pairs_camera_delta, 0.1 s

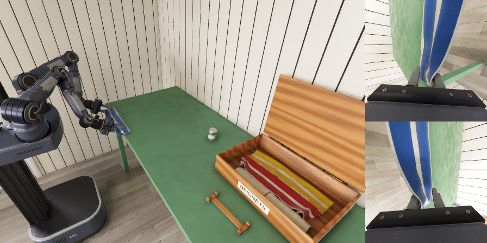R -423 52 1344, 70 24 67, 48 -85 -20, 30. L -587 -91 1564, 70 24 67, -48 85 20, 30. Base. Camera 794, -1 -84 -55

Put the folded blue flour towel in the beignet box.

R: position x=-1 y=+1 z=-1 rotation rx=-0.1 ry=+0.0 rz=+0.0 grip=-6 | L: position x=-1 y=+1 z=-1 rotation rx=+0.1 ry=+0.0 rz=+0.0 grip=-6 | base forward=+0 left=+0 turn_left=+0.0
